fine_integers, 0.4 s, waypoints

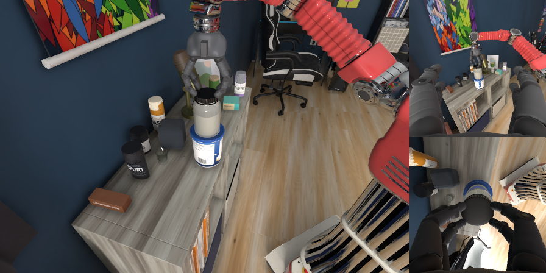R 519 -426 267, 1 0 -100, -83 56 -1, 43, tips 19 -28 146, 18 31 146, -18 30 145, -18 -31 146. L 451 43 442, 9 -99 -7, -99 -8 -14, 126, tips 18 74 147, 18 -74 147, -18 -74 147, -18 74 147. Camera 749 51 535, -32 -70 -63, -90 43 -2
51922,-42604,26655,-14715,27604,-89,4290,1898,-2813,14563,1842,3077,14570,-1842,3025,14535,-1842,-3121,14609,45102,4342,44215,12585,-13257,13414,12610,1842,7402,14657,1842,-7409,14653,-1842,-7409,14653,-1842,7410,14652

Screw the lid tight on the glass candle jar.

51891,-43095,24640,-8674,30204,11,2806,1885,-1298,14143,1842,579,13889,-1842,539,13839,-1842,-509,13845,45309,4088,44180,12604,-13271,13397,12610,1842,7402,14656,1842,-7410,14653,-1842,-7410,14653,-1842,7410,14652
